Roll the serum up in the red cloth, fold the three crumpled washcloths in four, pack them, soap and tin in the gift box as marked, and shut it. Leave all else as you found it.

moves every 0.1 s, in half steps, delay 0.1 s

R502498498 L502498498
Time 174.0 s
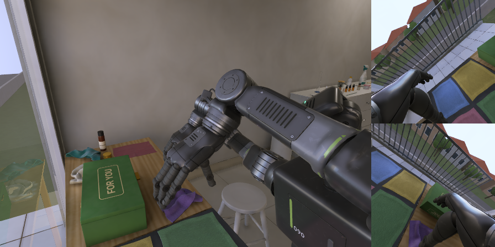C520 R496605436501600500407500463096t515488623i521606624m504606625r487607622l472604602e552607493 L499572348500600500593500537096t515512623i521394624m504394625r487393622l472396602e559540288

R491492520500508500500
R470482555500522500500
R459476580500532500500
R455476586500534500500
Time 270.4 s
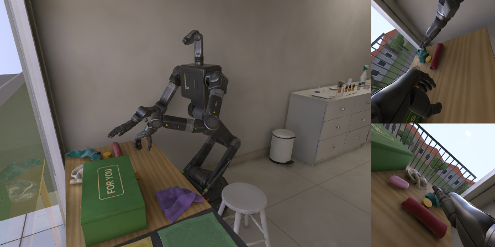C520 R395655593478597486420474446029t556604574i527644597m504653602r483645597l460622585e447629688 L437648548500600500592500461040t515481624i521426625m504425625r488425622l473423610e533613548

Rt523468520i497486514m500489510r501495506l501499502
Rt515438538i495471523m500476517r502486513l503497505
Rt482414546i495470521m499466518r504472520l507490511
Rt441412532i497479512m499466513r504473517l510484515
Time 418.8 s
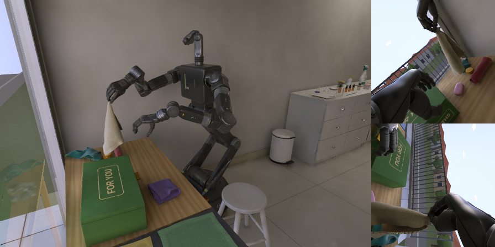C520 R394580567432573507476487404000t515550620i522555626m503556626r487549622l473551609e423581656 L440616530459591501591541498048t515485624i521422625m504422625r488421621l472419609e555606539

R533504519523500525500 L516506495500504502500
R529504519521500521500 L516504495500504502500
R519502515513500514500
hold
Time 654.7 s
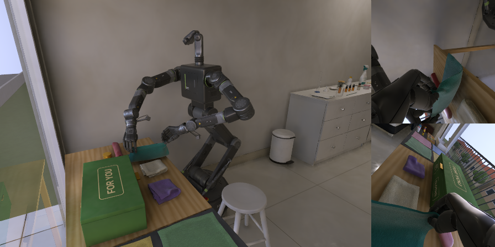C520 R422652547500600500507500400000t516542623i523555626m503552624r487548622l473551609e433572640 L466647565427561471537500407000t519456622i520440626m504450622r487450621l472447610e576584532

R495500514496500498500 L499502516498500498500
R491502528494500498500e467502533 L495504526494500496500
R485502535494502496500e464506541 L491504532492500496500
R487502535494502496500e469502537 L491504532492500496500
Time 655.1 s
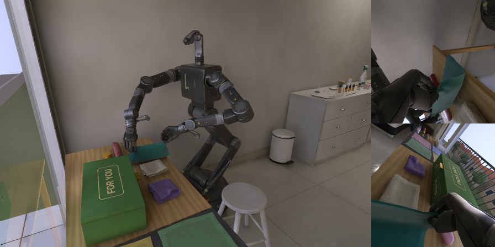C520 R420652551501600498506498400000t516542623i523555626m503552624r487548622l473551609e428572646 L465648569427561469537496407000t519456622i520440626m504450622r487450621l472447610e575590534

R487502535494500496500e471500535 L491506530492500496500
R487502533494500498500e473502535 L493506528494500496500
R489506530494500496500e477506533 L493508528494500496500
R489506528494500496500e481508531 L491512530492500496500
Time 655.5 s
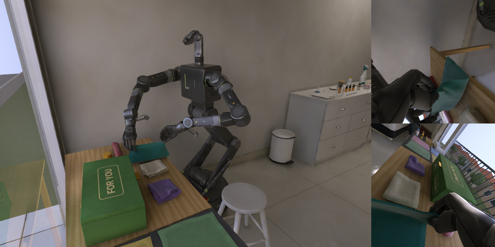C520 R418654557502600494506494400000t516542623i523555626m503552624r487548622l473551609e423571652 L463650574429561466537491407000t519456622i520440626m504451622r487450621l472447610e572597536

R489508528494500496500 L491514530492498496500
R489508526494500498500 L491514530492498496500
R491510526494500496500 L491514530492500496500
R489510526494502496500 L491514528492500496500
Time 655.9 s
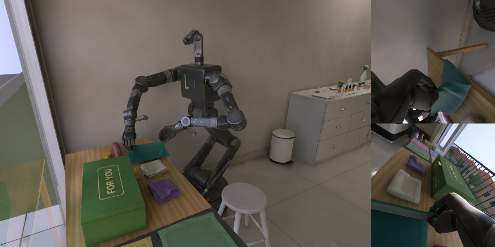C520 R416656562504599491507490401000t516542623i523555626m503552624r487548622l473551609e420574658 L461653580430560462537484408000t519456622i520440626m504451622r487450621l472447610e569605540

R489512524494502496500 L493516526494500496500
R491512522494500498500 L493518526494500496500
R493512522492500498500 L493520526492500496500
R491512522492500496500 L493522526492500496500
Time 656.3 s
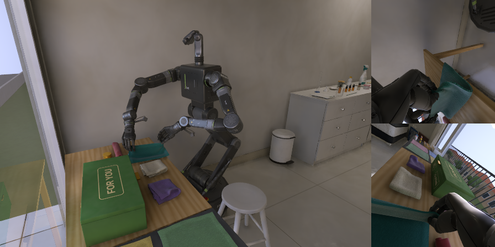C520 R414659567505599487506486401000t516542623i523555626m503552624r487548622l473551609e417577664 L459657585431560459536479409000t519456622i520440626m504451622r487450621l472447610e565611544

R491514522494500496500 L493522526492500496500
R491514522494500496500 L493520526492500496500
R493514520494502496500 L495522524494500496500
R493516518494502498500 L495524522494500496500
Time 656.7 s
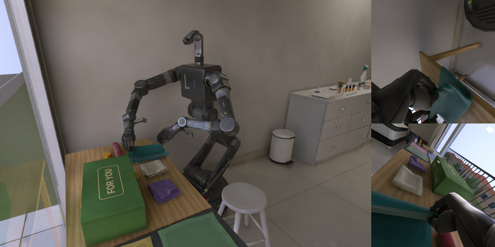C520 R413663571507598483506483402000t516542623i523555626m503552624r487548622l473551609e417583670 L457662589432559456536473410000t519456622i520440626m504451622r487450621l472447610e561616548

R493516514494500498500 L495526520494500496500
R495516514494500498500 L497526518494500496500
R496508510 L499516514
hold
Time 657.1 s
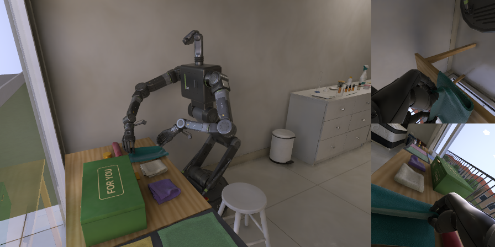C520 R412667573508598480506480402000t516542623i523555626m503552624r487548622l473551609e417588673 L456667592433558453535469412000t519456622i520440626m504451622r487450621l472447610e559620552

R498496502
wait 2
L506496496
R498494500 L510492490
L510490488
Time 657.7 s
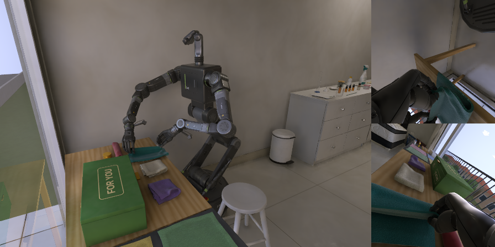C520 R412667573508598480506480402000t516542623i523555626m503552624r487548622l473551609e417588673 L456666592433558453535469411000t519456622i520440626m504451622r487450621l472447610e559619551

R500494498 L511490486
R500494498 L511490486
L510492488
R496498504 L506500496
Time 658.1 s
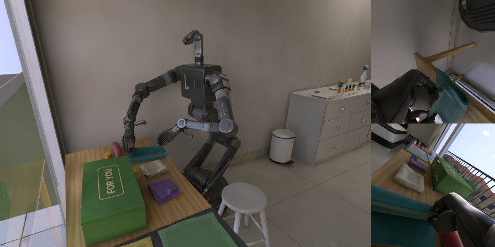C520 R412666573508598480506480402000t516542623i523555626m503552624r487548622l473551609e417588673 L458665588433558454535469411000t519456622i520440626m504451622r487450621l472447610e561617548

R496504506 L504510504
R496506508 L502516510
R496506508 L502518512
R494508510 L503520514
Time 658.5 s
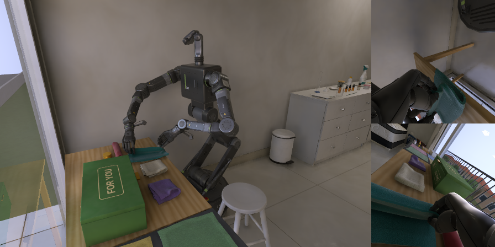C520 R412668573508598480506480402000t516542623i523555626m503552624r487548622l473551609e417589673 L458667589433558454535469411000t519456622i520440626m504451622r487450621l472447610e561618550

R494510512 L501520514
R496506510 L500512510
hold
hold
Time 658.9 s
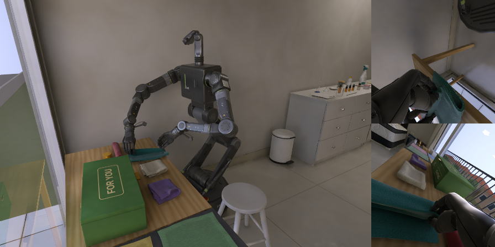C520 R412670575508598480506480402000t516542623i523555626m503552624r487548622l473551609e418591674 L457670591433558453535469411000t519456622i520440626m504451622r487450621l472447610e561620551

hold
R496496500 L500500508
L499500514
R496496502 L497500518
Ri496483493 L497500518t500477489
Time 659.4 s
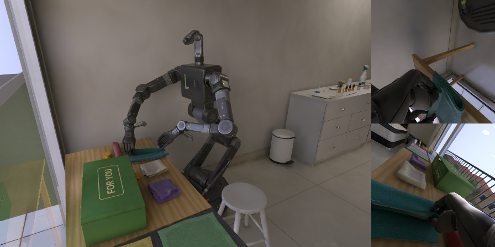C520 R412670575508598480506480402000t516542623i523555626m503552624r487548622l473551609e418591674 L457670592433558453535469411000t519456622i520440626m504451622r487450621l472447610e560621553

Rt502520491i497488495m501496498r500503500l500502500 Lt499484493i500517494m500499501r500498500l500498500
Rt500505498i498496498m501502500r500507500l499506500 Lt497497499i500509497m500495502r500494500l500495500
Rt500495501i500502500m501505501r500506499l500507500 Lt496507502i500503499m500492503r500492500
Rt500493501m501505501r500507500l500506500 Lt496508502m500491503l500495500
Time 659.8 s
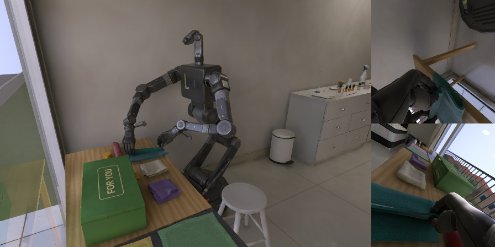C520 R411670575508598480506480402000t515542623i522556626m503554625r487552622l472554609e418591674 L456670594433558454535469411000t518458623i521440626m504449623r487447621l472444609e559622553

Rt500493501i499501500m501504501r500505500l500505500 L502500502498498500500t497506501m500492503l500496500
Rt500494500i500502499m500503500r500504500l500504500 Lt498506501i500501499m499492502r500497500l500496500
Rt500495500i500504500m500504500r500505500l500506500 L500498502500500500500t499507500i500498499m499492501r500496500l500495500
Rt500497500 Lt500503500m500496500
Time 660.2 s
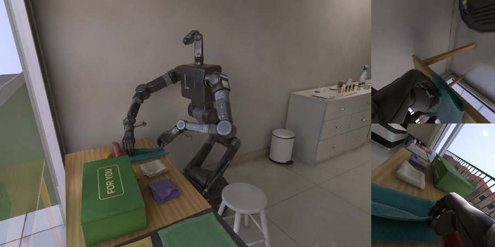C520 R411670575508598480506479402009t515534624i521558625m504559625r487558621l472560609e418591675 L456670594434558453536469412011t514467625i521442625m504439626r487441621l472439609e559622554

Rt500499500 Lm500500499
Rt500498500i500503500m500502500r500503500l500503500 Lt501501500i500496501m500500499r500497500l500497500
Rt500497500i500504500m500503500r500504500l500503500 L502498500t501502500i500496501m500499500r500496500l500496500
Rm500503500 Lr500497500
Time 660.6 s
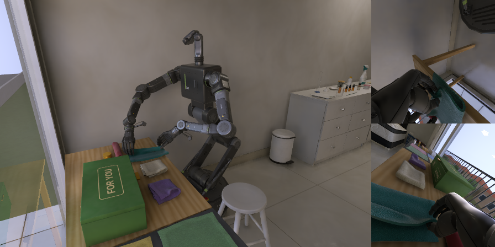C520 R411670575508598480506479402016t515532624i521562626m504562625r487563622l472565609e418591675 L456670594434558453535469412017t514469625i521438625m504437625r487437621l472435610e559622554

hold
Rt500498500i500502500m500502500r500502500l500502500 Lt500502500i500498500m500498500r500499500l500499500
Rt500496500i500503500m500504500r500504500l500504500 Lt500504500i500496500m500496500r500496500l500497500
Ri500503500r500503500
hold
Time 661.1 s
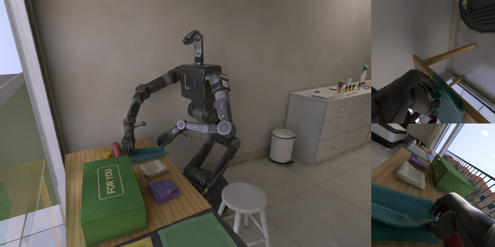C520 R411670575508598480506479402025t515527624i521567626m504567625r487568622l472569609e418591675 L456670594434558453535469412025t515473625i521433626m504433626r487433621l472431610e559622554

hold
hold
R500496502
R498490506 L506494508
R496482510 L515490515
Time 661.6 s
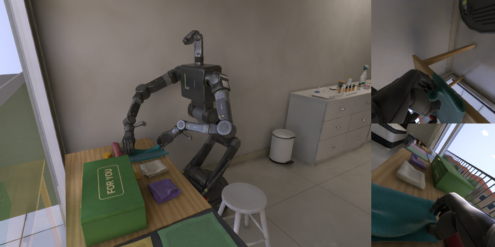C520 R411670575508598480506479402028t515526624i521568626m504568626r487569622l472571609e417590675 L457670594434558453535469412028t515475625i521432626m504431626r487431621l472430610e559622554

R496480512 L517490517
R497478514 L519488517
R498470510 L527484517
R498464510 L535480519
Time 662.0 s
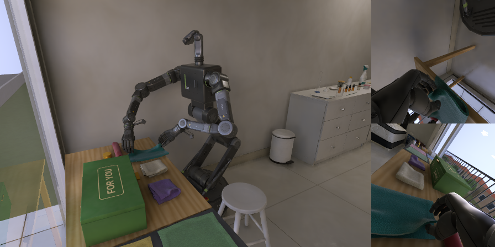C520 R410665578508598480505479402028t515526624i521568626m504568626r487569622l472571609e415586678 L460668598434558453535469412028t515475625i521432626m504431626r487431621l472430610e563623555

R498462508 L537478519
R498460506 L537478519502500500500
R500460500504500500500 L528478511512496500500
R504458492508500502500 L522480501522492501500
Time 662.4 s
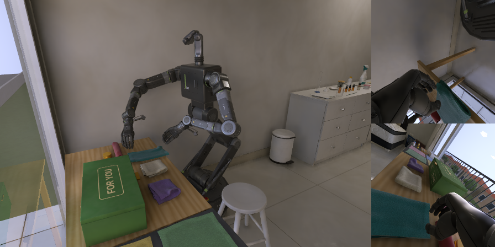C520 R409658579508598480505479402028t515526624i521568626m504568626r487569622l472571609e412578679 L468664601434559454535470411028t515475625i521432626m504431626r487431621l472430610e568621555

R506458488512500504500 L518482497528490503500
R506460488512500506500 L518482495530490503500
R506460488512500506500 L516480495530490501500
R504462490510500504500e505456476 L516482497528492501500
